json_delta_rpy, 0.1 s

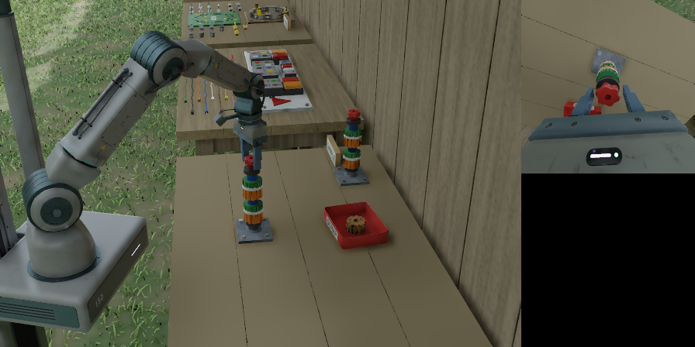R 382 477 234, 0 1 -100, -69 72 1, 54. Base. Camera 787 -1048 1006, -21 86 -46, 97 23 -3

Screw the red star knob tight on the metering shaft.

{"arm": {"rotation": {"roll": 0.0, "pitch": -0.2, "yaw": 0.5}}}
